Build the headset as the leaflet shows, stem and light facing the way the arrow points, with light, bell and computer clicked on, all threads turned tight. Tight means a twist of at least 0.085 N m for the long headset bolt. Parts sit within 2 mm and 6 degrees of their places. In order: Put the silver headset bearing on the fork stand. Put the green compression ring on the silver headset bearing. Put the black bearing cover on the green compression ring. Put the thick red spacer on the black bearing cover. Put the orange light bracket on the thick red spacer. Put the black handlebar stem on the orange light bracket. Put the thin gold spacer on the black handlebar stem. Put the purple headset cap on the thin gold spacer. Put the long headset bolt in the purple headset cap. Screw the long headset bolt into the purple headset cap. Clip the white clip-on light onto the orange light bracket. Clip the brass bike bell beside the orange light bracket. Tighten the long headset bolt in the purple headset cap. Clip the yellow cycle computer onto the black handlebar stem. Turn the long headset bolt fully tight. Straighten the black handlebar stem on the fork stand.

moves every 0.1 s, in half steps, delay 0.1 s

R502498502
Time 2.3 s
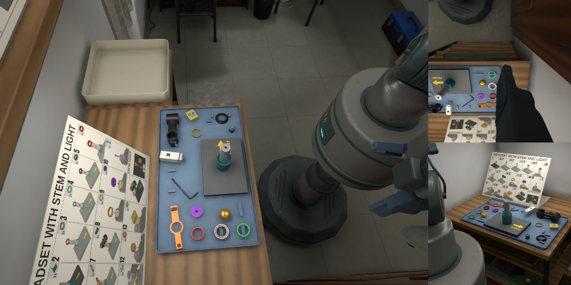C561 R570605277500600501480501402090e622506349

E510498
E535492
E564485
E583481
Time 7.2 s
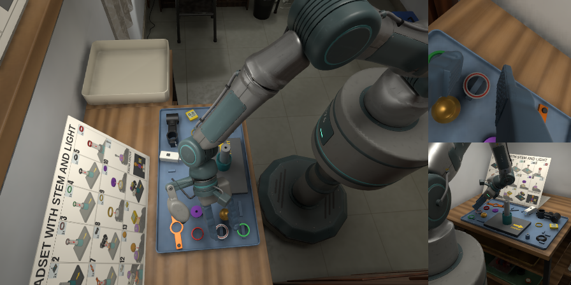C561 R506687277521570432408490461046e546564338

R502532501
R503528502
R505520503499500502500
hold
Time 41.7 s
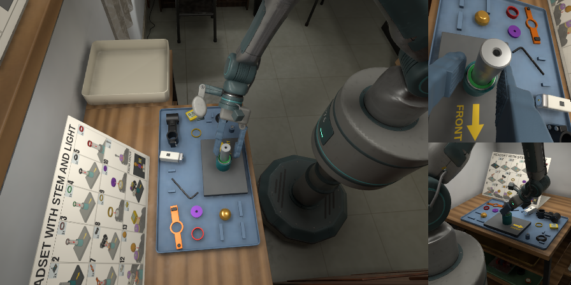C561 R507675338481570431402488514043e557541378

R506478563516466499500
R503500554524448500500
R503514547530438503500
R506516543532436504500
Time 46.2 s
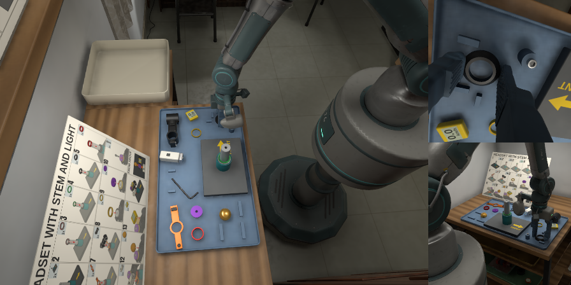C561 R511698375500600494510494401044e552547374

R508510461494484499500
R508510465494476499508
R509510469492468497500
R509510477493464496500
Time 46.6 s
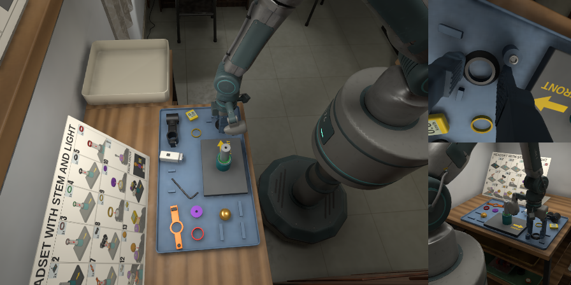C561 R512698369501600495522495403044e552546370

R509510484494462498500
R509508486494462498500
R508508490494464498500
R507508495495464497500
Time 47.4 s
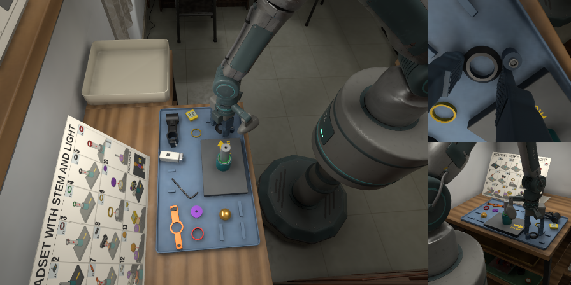C561 R514698367504600495568494427045e551547369

R500508497497464497500
R497506497497462500500
R493506498496462498500
R492508498498464497500
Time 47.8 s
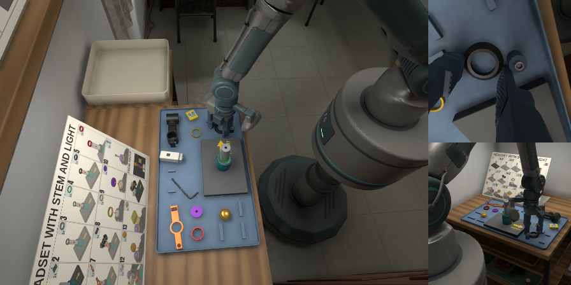C561 R513698367506600496584493446045e551548368

R489508497499462498500
R492508497499462498500
R497508499497462497500
R501506502497464499500
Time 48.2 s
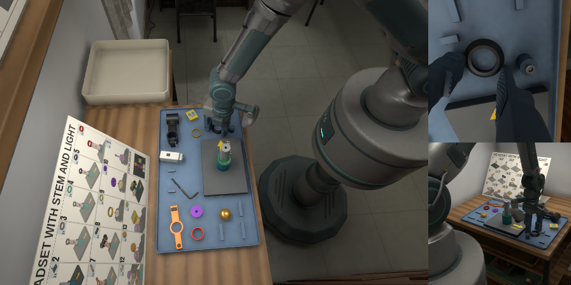C561 R512699367508600499595492469045e550548367

R503506503498464499500
R507506505500468498500
R507506503500474498500
R506506503500486498500
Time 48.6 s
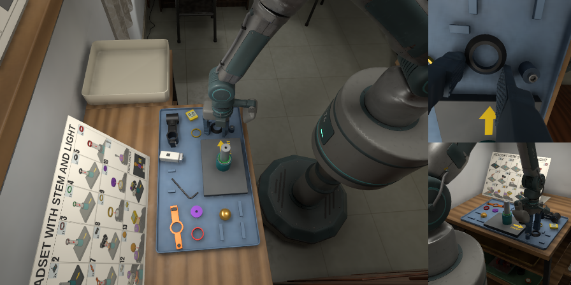C561 R512699368507600500599493492043e550548367

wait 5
R502498502500500500500
hold
hold
hold
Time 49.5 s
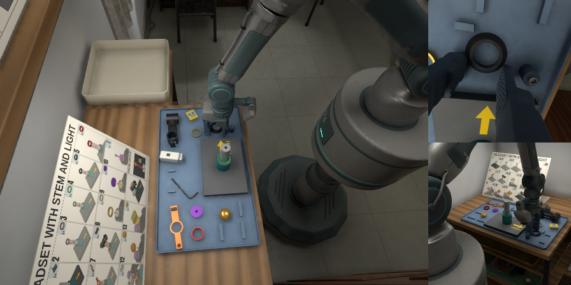C561 R512699368508600500600492496043e550548367

hold
R506502502
R508504502500500498500
R508506502
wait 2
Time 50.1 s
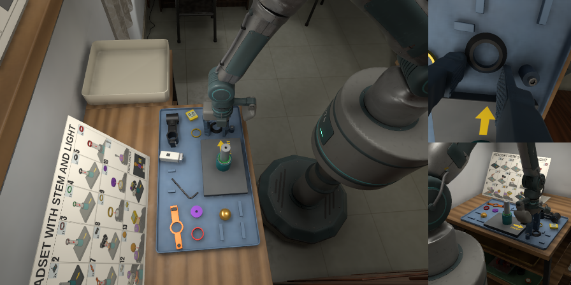C561 R512699368508600500600492496043e550548367

R506494500500500498509
R504484502500498498500
R500480506500484500500
R498480514500468500500
R498486520500452500500
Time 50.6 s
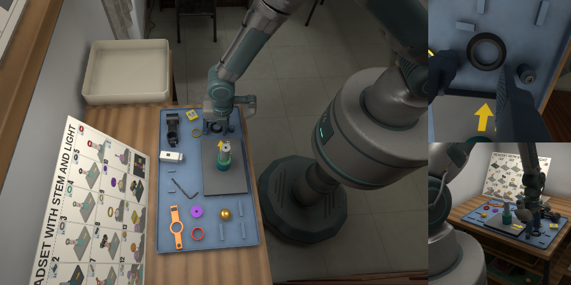C561 R512696369508600500600492504052e552546368

R498492526500442500500
R497496526500436500500
R496496526500436500500
R497498527502436501500
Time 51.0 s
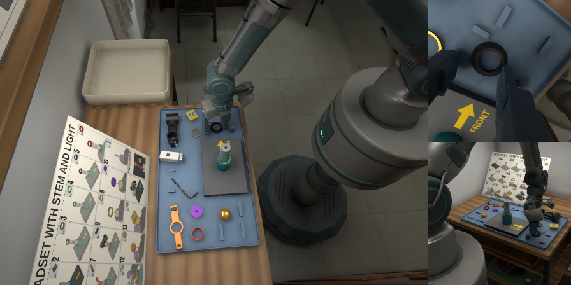C561 R511695374508600503589491545052e552546370

R498498527502438501500
R500498520500452500500
R500496514500468500500
R499496508501484502500
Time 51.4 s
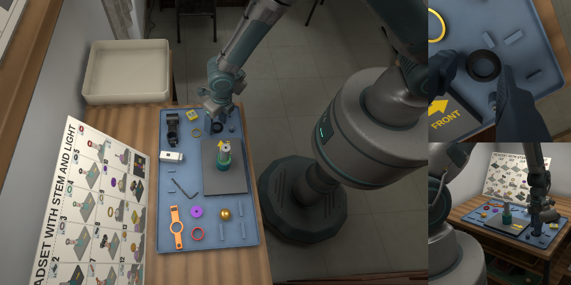C561 R510695378506600506564491576052e552546371

R500498503501494502500
hold
hold
hold
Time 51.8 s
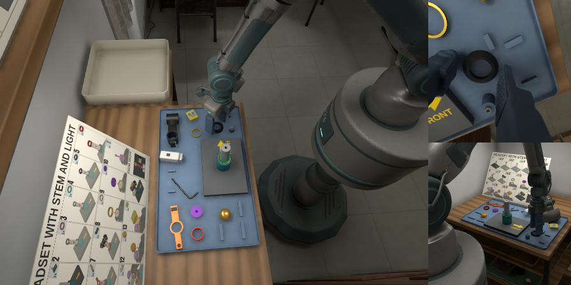C561 R510695379505600507560491579052e552546371

hold
R504504499
R504512499
R503518498
R500516497
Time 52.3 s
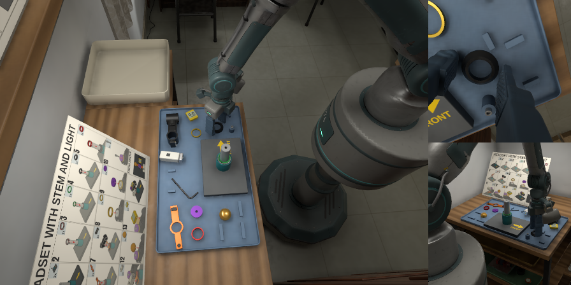C561 R510698379505600507561491579052e551548371

R500514497
R500510500
hold
R502508499500500500490
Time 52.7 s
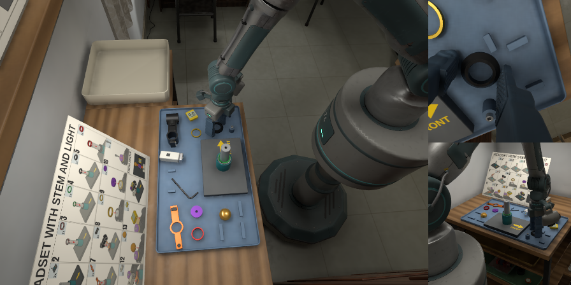C561 R510699379505600506561492579051e550549371

R502508499500500500490
R502508499500500500490
R503508500500500500490
R503508500503500498500
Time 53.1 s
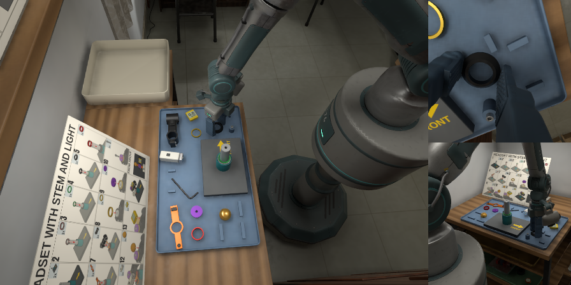C561 R510699378505600506560493579046e550549372

R503504500510500493500
R503500500518500487500
R503498500523500483500
R504496499524500483504
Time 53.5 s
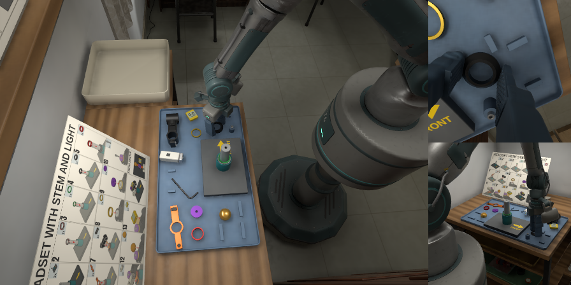C561 R510697378511598515559481578045e549550368

R504496499523502481500
R503496501524500481500
R503496501522500483500
R504496500524500482500
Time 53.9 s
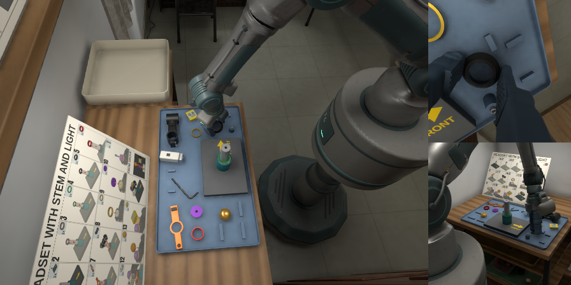C561 R509695378523593530556463574044e547554361

R504496500523500481500
R503498498522500482500
R504498500520500486504
R505500501513500490500
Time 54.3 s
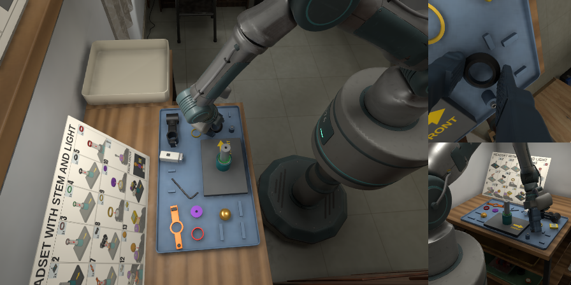C561 R509693377533584543551446567044e544560356

hold
hold
R506506503503500498500
hold
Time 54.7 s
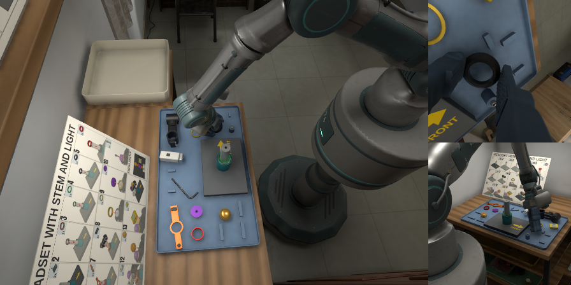C561 R509692377534583544551444566044e543561355

hold
hold
R510506501501510497500
R514506497501522497500
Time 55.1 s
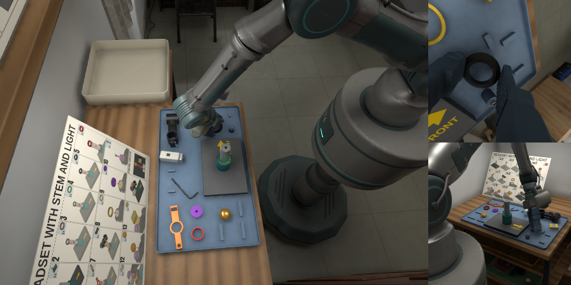C561 R509692377535583543552444565043e543561355

R516506492502534496500
R518506491503540498500
R519506488502544499500
R518506487500546497500
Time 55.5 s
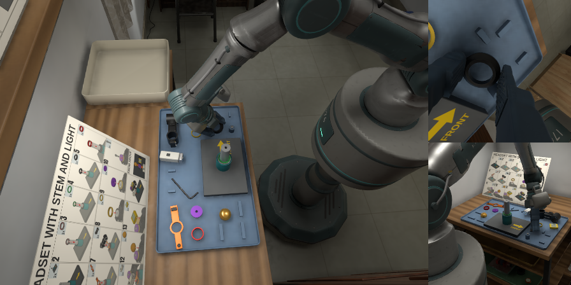C561 R511692375545583533568444548043e542564359

R515506484500546497500
R514506483500546497500
R512506482499544497500
R511506481499544497500
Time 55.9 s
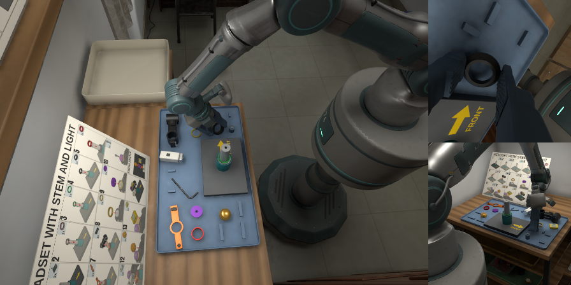C561 R513692372554583516579444523043e541566363

R509506480499546497500
R507506479499546497500
R506506479499544498500
R504506478498544498500
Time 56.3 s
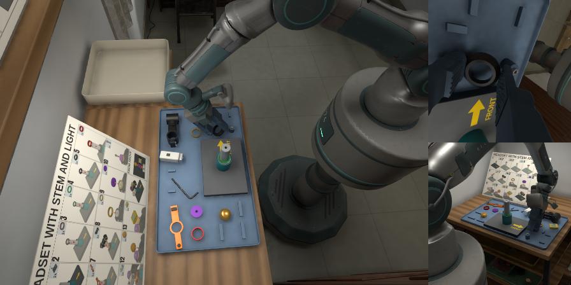C561 R513692369556583498583444496043e540566368

R502506478498544498500
R500506478498546496500
R499506480498546496500
R497508480498544498500
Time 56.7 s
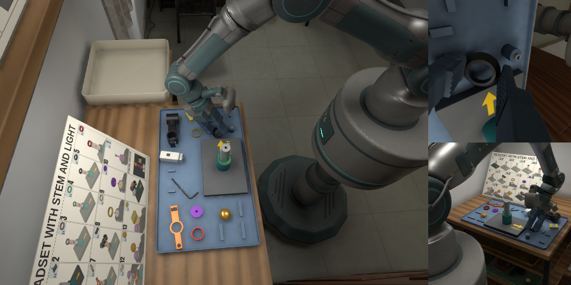C561 R512692365553582480577443470043e541566373

R497508480498544499500
R494508481497544499500
R492506482497544499500
R492508480497546499500
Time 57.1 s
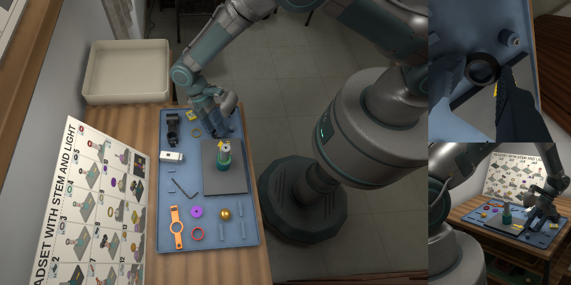C561 R511692362543583464563444447043e542564378

R490508480497546499500
R490506483496544498500
R488506484496544498500
R487506485496544499500
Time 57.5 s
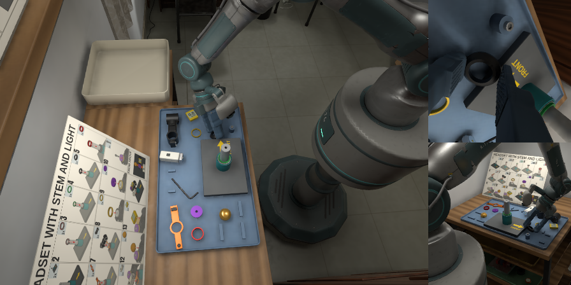C561 R508692360529583452543444429043e544560381

R486508486497544500500
R485508487497544501500
R484508488496544500500
R485508490498540499500
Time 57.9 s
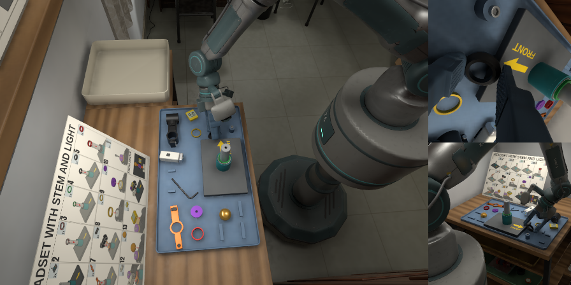C561 R505692359512583445518444419043e547557384

R491510490506526502500
R497512491511512503500
R498512491514504502500
R500512492512500501510
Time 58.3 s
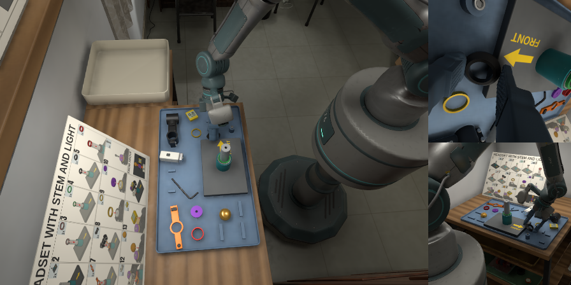C561 R504693358505588452508452413043e548553380

R499506494506500501508
R499500494
hold
R502500500
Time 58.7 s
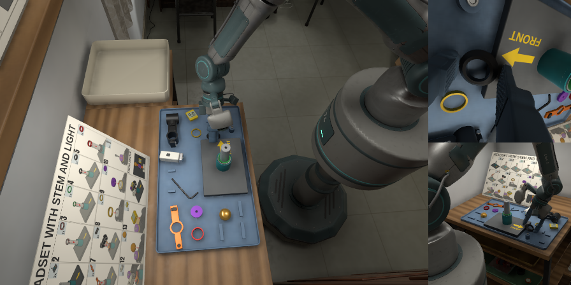C561 R503693357505589455508455411050e549552378

R502494498
R503486496
R503478496
R502474498
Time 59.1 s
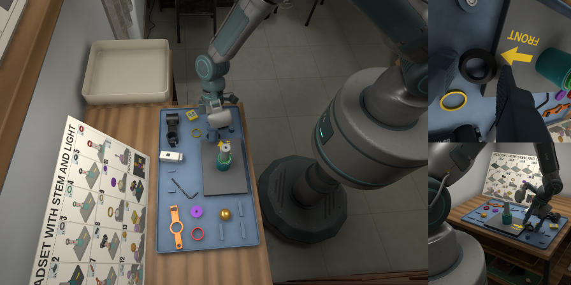C561 R503691356505589455508454411051e550551378

R502482500
R502492500
hold
hold
hold
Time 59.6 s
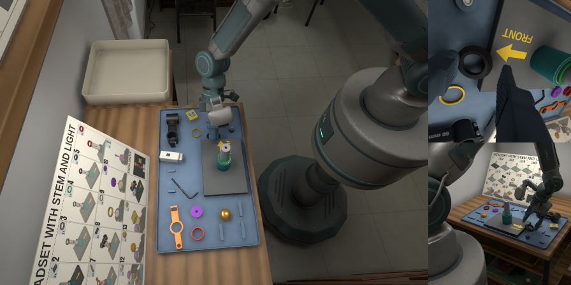C561 R503689356505589454508454411051e550549378

hold
R502498498
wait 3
R500492500503506496500
R498488500504514489503
R496488497506528479500
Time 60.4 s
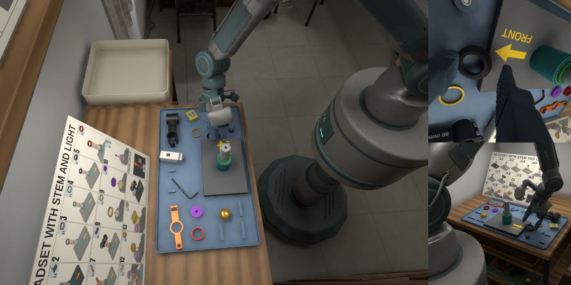C561 R503688356505589455504455411051e551549378

R494490497509540469500
R494492499508546463500
R494492502502548460500
R494494504497548460500
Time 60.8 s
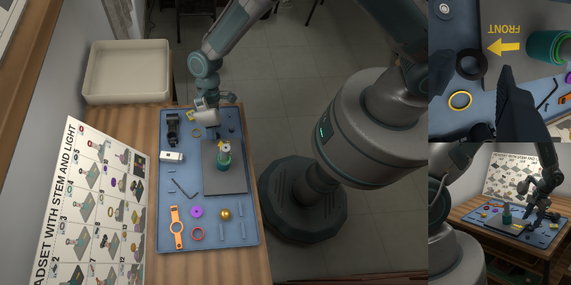C561 R502687356514589457469463412054e549552377

R493496505493550461500
R493496506489550462500
R493496505486550465500
R495498507481550467500
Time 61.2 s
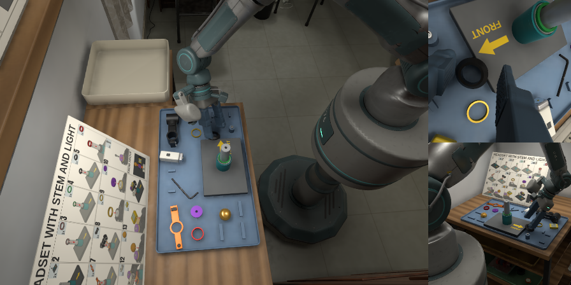C561 R500686357521582446431474433054e545559382

R496498508477550469500
R495498509473550473500
R494500508470550476500
R495502509470550480500
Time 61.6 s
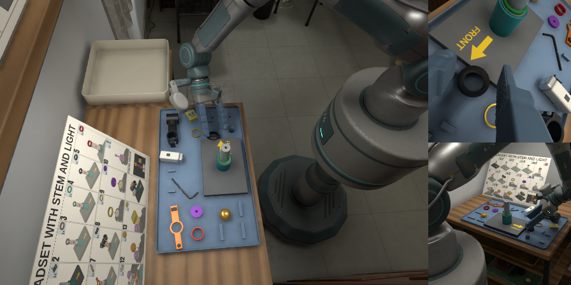C561 R498686358514567427407483467054e544566392

R493502510471546483500
R496508507479532489500
R500514504487518495500
hold
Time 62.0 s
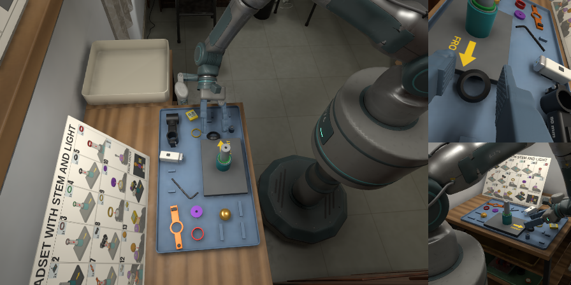C561 R497688360498551414400491497054e544572399

hold
R501498498
hold
hold
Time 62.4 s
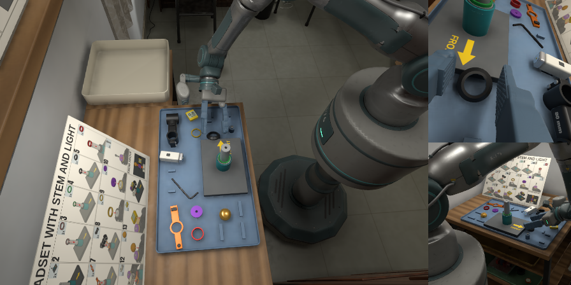C561 R497689360496550414400491499054e544573400

R503498499500502500500
R503502499
R503512497502500501500
R505520497
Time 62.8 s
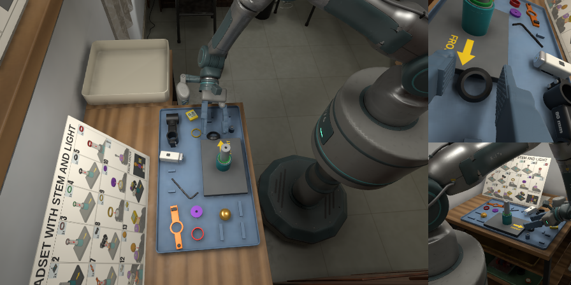C561 R497690360496550414400491500054e544573400

R505520497
R505514497
hold
hold
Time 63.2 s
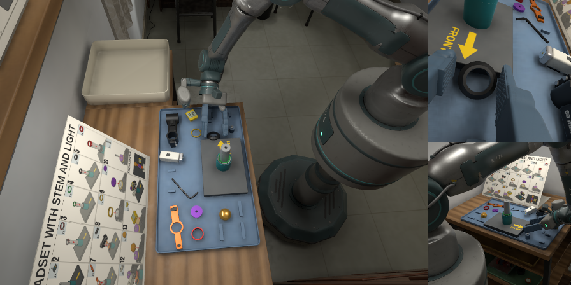C561 R498694360496551414400491499054e543576400

R502498501502500501481
R502498501
R502496499500500500500
hold
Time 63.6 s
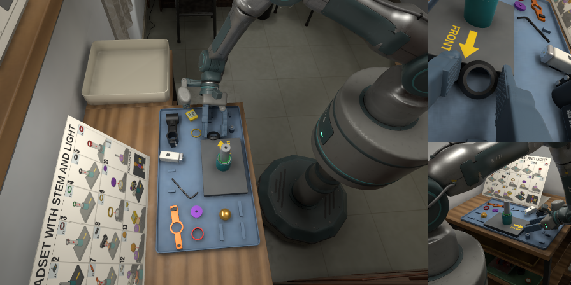C561 R498694360496552414400491499047e543576400

hold
R500486500
R500474500
R502468499
